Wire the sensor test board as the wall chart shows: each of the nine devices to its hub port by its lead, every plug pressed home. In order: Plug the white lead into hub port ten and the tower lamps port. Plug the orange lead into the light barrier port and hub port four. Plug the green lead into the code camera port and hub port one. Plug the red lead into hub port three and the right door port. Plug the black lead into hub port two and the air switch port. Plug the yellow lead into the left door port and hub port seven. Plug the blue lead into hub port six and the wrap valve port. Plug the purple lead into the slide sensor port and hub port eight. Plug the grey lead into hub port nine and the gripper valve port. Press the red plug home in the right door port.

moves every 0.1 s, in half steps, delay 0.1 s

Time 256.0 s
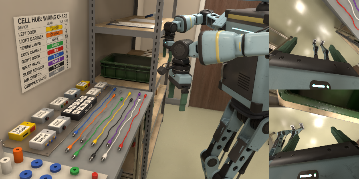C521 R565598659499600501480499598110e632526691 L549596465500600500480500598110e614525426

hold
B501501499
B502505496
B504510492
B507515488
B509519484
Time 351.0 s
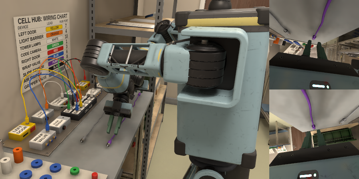C521 R517627572512564576401500515020e546541574 L488628453483564425597500478020e476547436

R502506510497504501500 L497506492501504498500
R503518526497508501500 L496516478501510498500
R505526534500508500500e524528514 L493524470500510500500
R506528532500504500500e526532515 L492526471500506500500
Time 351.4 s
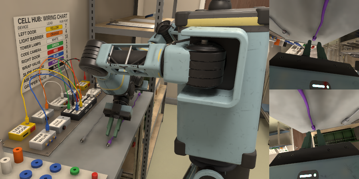C521 R517630576514564575402500519020e548541575 L488630450480564426596499473020e475548434

R504524522e518522509 L495524479
R502520510e511518505 L499520488
R499512502e509516505 L497510496
Re509516505 L498506499
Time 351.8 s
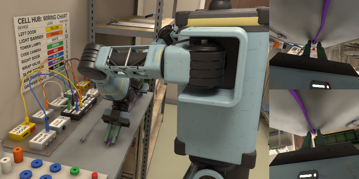C521 R518634580515565575402500520020e552547577 L486635446479564426596499472020e475550432

R502504501
hold
L498504499
R502504501498500499480 L498504499500500500480
hold
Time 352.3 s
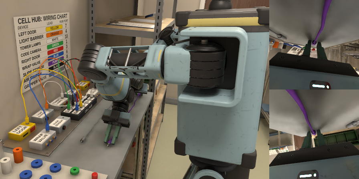C521 R518635580515564575402499520020e553549577 L486635446479564426596499472020e475550432

hold
R502504501500500500500
hold
hold
R502470501496500500500 L502470501503500499500
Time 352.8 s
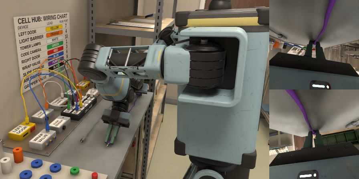C521 R518635580515564575402499520012e553549577 L486635446479564426596499472012e475550432

R502434501492500503500 L502434501507498499500
R498398499480504508500 L500400504522494500500e473410455
R501390494468506511500 L504392506537490498500e471398429
R500394491457508514500 L504394509546488498500e474406410
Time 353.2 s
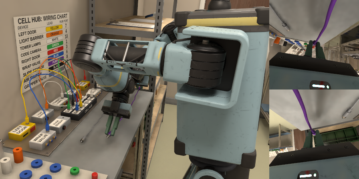C521 R518622580513571570402498521012e560541582 L486622447480570431596501473012e471539427

R499410488451508513500 L504408511548486498500e479424400
R490426484449510508500 L496426512550484494500e485446392
R480440478447510502500 L485440512550484489500e491466385
R464454469447512498500 L470454512549484487500
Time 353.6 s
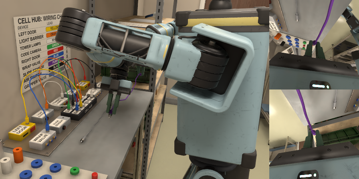C521 R517602577509591541404497528012e578530588 L487602449488590459599507485012e466522406

R452464462446512495500 L459464511548482484500
R441472457448514492500 L452476511547482483500
R433480451448518492500 L442484513546480485500
R423490443448520492500 L432492515546478485500
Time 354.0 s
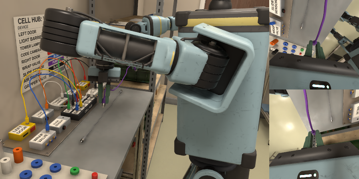C521 R507593569513599501407512535012e574529587 L479593452502600494600498499012e465522381

R412496440450522493500e421522467 L423496515546476485500
R401502434452524498500e419528461 L413502517546476489500
R393502428455524504500e425536458 L408504518546476494500
R396504418460522509500e433538455 L411504529542476497500e509532473
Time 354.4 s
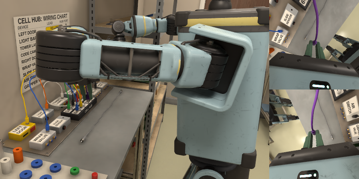C521 R488591557514591462414530542012e557533581 L462592456512595529598484513012e468531364

R400504409467520512500e440534454 L418504543538480501500e501528498
R406504406478516516500e450528457 L428506558528486507500e490524524
R414512405488510523500e457524460 L438514565519490512500e484522541
R418530405499506533500e469524469 L442530570514496521500e483520552
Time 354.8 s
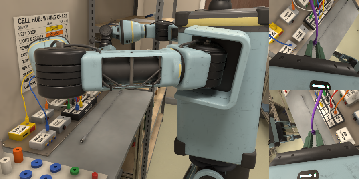C521 R466592538499580440417534545012e543541571 L444593465506584555595479522012e468537363

R425550413506504541500e480528477 L451548567509500527500
R448582438508502542500e496544489 L470582550506500528500
R472602466508500538500 L486602531505500525500
R491594487506500523500 L499596515
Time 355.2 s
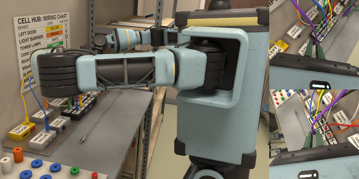C521 R450603520477578441413510548012e537548565 L434604478491578561597493523012e465543374

R499572497 L502572505500500504500
R500538500 L504538502
L504516500
hold
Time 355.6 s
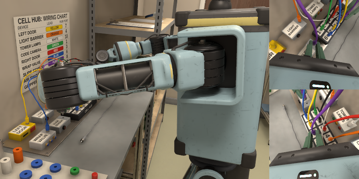C521 R448618519469576443412500548012e538557563 L433619480486577563597499523012e466551377

L502502501
hold
hold
R501510503 L500506500
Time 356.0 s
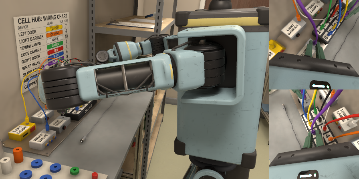C521 R448618519469577444412499548012e539557563 L433619480486577562597499523012e466551377

R501516503 L501510503
R500518500 L501512503
R498512499 L500510500
R500512500 L500512500
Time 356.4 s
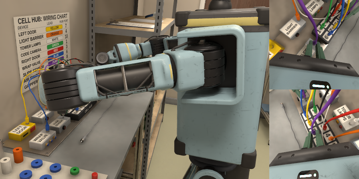C521 R449621519469577444412500548012e538559563 L434621480486577562597499523012e466552378

R501514498 L500514500
R502516501 L502516501
R500520500 L502522501
R500524500 L502524501
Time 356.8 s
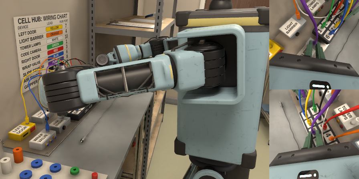C521 R448623519468576444412499548012e538560562 L433623480486577563597499523012e466553378

R500528500 L502528501
R500524500
hold
hold
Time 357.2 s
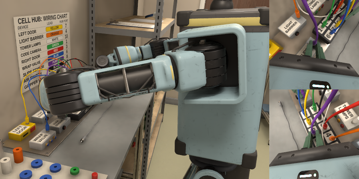C521 R448624519468576443412499548012e538561561 L433625480485576564597500523012e467555378

R501510503501500498500e499494506 L502508501498500499500
R501500503500500500500e502490510 L500500500500500500500
hold
R501500503503500499514 L500500500500500500514
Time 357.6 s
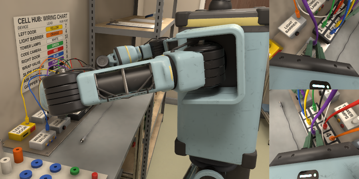C521 R448624519468575442412499548012e539561562 L433625480485575564597499523012e466555377

R501502503503500499508 L500500500499500502508
hold
R500498500500500500500
R502496501 L501496498
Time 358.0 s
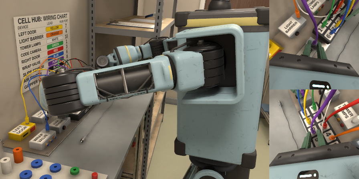C521 R449625519468576443412499548020e539560562 L433625480485576564597500523020e466554377

R506474510 L504476488e499480488
R512446522 L506446479e500464473
R518418531504500500500 L511418474496502498500e502450465
R525408535511498496500 L518406478487504498500
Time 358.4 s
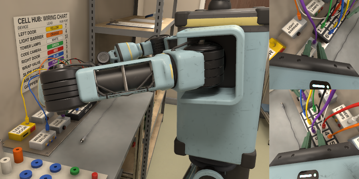C521 R450618522468576443412499548020e541556565 L434618478484576564597501523020e466550374

R528412541525496490500 L522410480471506499500
R531430545539494484500 L525428481458510499500
R533452546547492483500 L526450484450512497500
R534468548547492483500e491428491 L528468485450512497500
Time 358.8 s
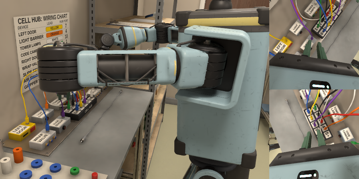C521 R456599530474586457411496546020e544540571 L438600473487586549598505518020e466536373

R535482551547492481500e490438488 L530480486447512498500
R536490554547492481500e489450486 L530490488449512499500e494456578
R537508555549492482500 L532506489447512498500e496468583
R538512557548494484500 L532512489449512499500e501478586
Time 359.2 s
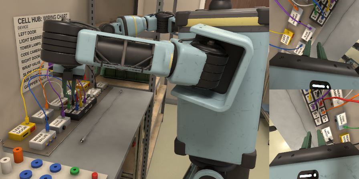C521 R464595541488599488408494538020e542527570 L444595469490598515599509507020e464526386

R541524557547494483500 L533524488449512499500
R540530558548492484500 L535530489448512501500
R543542562548492484500 L535544489449512499500
R543550562547494483500 L533552488449510499500
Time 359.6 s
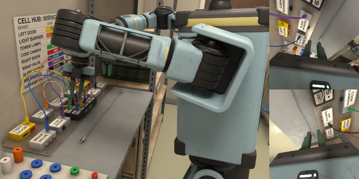C521 R473599553500597524405493531020e541523567 L451599466489597478599509494020e465524405

R542560564547494483500 L534560486449510499500
R542568564547492483500e481550488 L532566485451512500500e526550590
R539576565547492483500e485578495 L529576483451512500500e533562586
R536582563544494484500e490594493 L525582481453512501500e538578580
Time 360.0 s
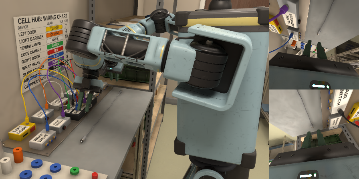C521 R482611567510582556403496524020e537528565 L458612463486582444598505483020e470533424

R526572547532496489500e494578490 L516572481466508501500e530570551
R515552532521498495500 L505550482482506500500
R506528514 L500528487491504500500
hold
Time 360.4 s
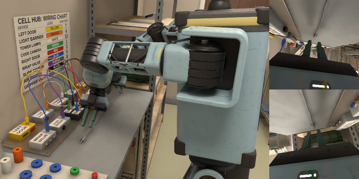C521 R488626578515565574402499521020e535544563 L462626459482565426597500476020e476547436

R500502500500498500500
hold
hold
R502510514e508514506 L496512485503498499500
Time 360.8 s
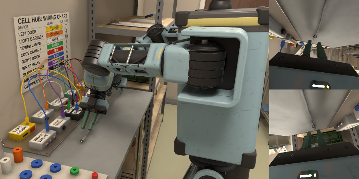C521 R489628578515564575402499520020e535545563 L462628459481564425597500475020e477548437

R504520531500502500500e516528513 L493522470
R507528535 L495528466500498500500
R506528528 L496528473
R503520517 L495520484
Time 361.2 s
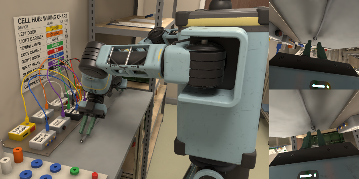C521 R490631583516564575402500521020e538550564 L461632454482564426597500476020e475549433

R502516505 L499514493
L501510498
R500504500 L500506500
R500504500
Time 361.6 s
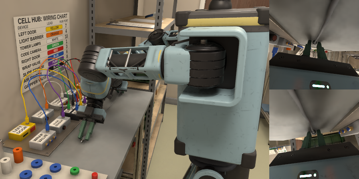C521 R490634585516564575402499521020e538552564 L460635451482564425597500476021e475551432

hold
hold
R500504500498500499480 L500504500501500498480
hold
hold
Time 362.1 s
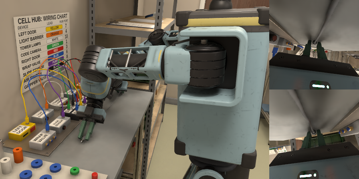C521 R490634585516564575402500521020e538552564 L460635451482564425597499476020e475552432

R502504501
hold
hold
R502472501499502502500 L503474499502498501500
R502436501497506505500 L502440501506494501500
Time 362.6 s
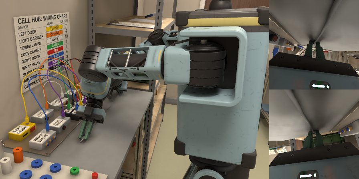C521 R490635585515564575402499521012e538552564 L460635451482564425597499476012e475552432

R499402497491516518500 L501406503519488507500e473414460
R504400493484526528500 L507400504529480513500e472404445
R505408491481530533500 L508408506532476516500e476414436
R505424491480532535500 L507424508535474515500e482432437
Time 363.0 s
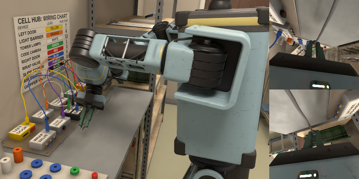C521 R490617585515571569406489531012e544540572 L461618452484573433599507485012e469536424

R502434492479532537500 L506434510535474515500
R499444493479532537500 L505444512537476516500
R498458495480532535500 L504456518535476515500
R495462497480532535500e540484523 L501462525535476515500
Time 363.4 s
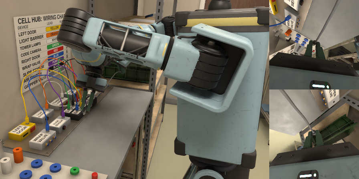C521 R491602583508583555422471555012e554533579 L462603454486587452598520507012e466523410

R490470502479532537500e539488520 L497470532535476515500
R486474506479532537500 L495474540537476516500
R484480510479532537500 L494478546536474518500
R482486513480530535500 L492482552536476518500
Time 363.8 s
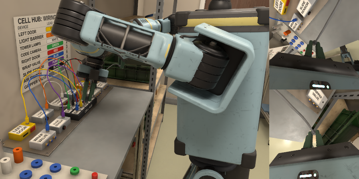C521 R488594583495591541448462576012e563531583 L462596461482595474591526531012e466518402

R477488515479532537500 L490488560537476516500
R474492516479532537500 L488492563537476516500e501498507
R471498517479532537500 L488498568537476516500e503500517
R470500520481530537500 L486498571536476518500
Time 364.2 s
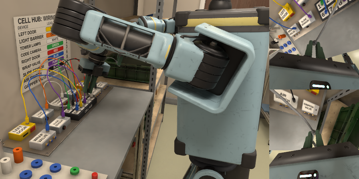C521 R484592586478593531479465591012e570533586 L460593473473596496580525555012e466517402

R466502523481530537500 L485502578536476518500
R463506524479532537500 L484504584537476516500
R462506526479532537500 L482504589537478516500
R459504524479532537500 L480502593536476518500e509522558
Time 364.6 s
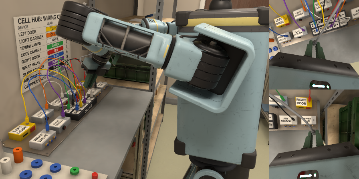C521 R477592591459588525510477597012e574537588 L458593490460591515565516574012e467520409

R455502522482532536500 L482502603536476518500e515526573
R452506520483530534500 L483506614534478517500e523536583
R454526524489518521500 L483526613521486511500e531546590
R460552527495506509500e468520488 L484552597e537556586
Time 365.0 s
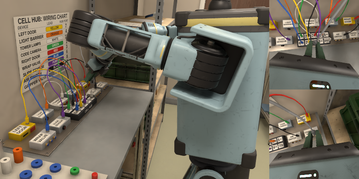C521 R467593596443578525536496593012e575542588 L454594513446579529549502587012e470526424

R475586519e469530486 L489586562e531568563
R487604507 L495604529e523572539
R498598499 L499596506e515562519
R501568498 L502570501e511544510
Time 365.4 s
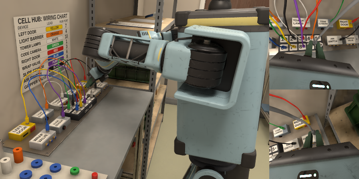C521 R461610600441576525539500592012e568548585 L452610527444577530547500588012e477540439

R503536499 L501538498
hold
hold
hold
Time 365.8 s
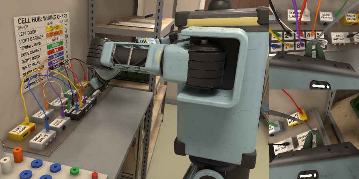C521 R461619600440576525539500592012e567553584 L452619528444577531548500588012e479546440

hold
hold
R500506500 L500506500
R498510499 L500510500
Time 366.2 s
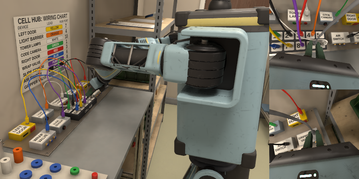C521 R461619600441576525539499592012e567553584 L452619527444577530548500588012e479546440

R499512497 L502514501
R500512500 L500512500
R500512500 L501512498
R500514500 L500514500
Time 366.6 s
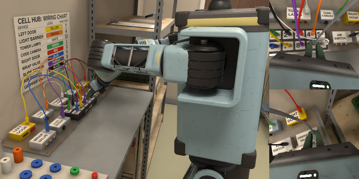C521 R461622600441576525538499592012e566554583 L452622527444577530547500588012e479547440

R500516500 L500516500
R500520500 L501520498
R500524500 L501524498
R500528500 L500526500
